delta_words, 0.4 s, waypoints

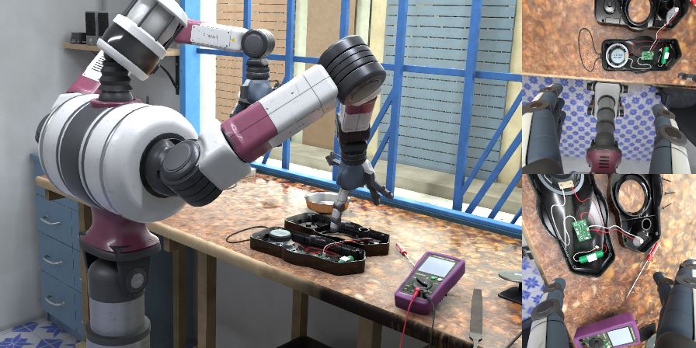R 244 464 1546, 13 95 28, 76 -28 59, 126, tips 0 -75 145, 23 100 131, 0 74 147, -23 100 131. L -5 302 1660, 0 100 0, 71 0 -70, 126, tips 0 76 145, 23 -74 147, 0 -74 147, -23 -74 147. Camera 1591, 1 23 97, 100 -2 0

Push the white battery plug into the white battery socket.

R left 6 down 10 away 6 tipaway 0 close 24t500515500i500502498m500484499r500502498 L right 0
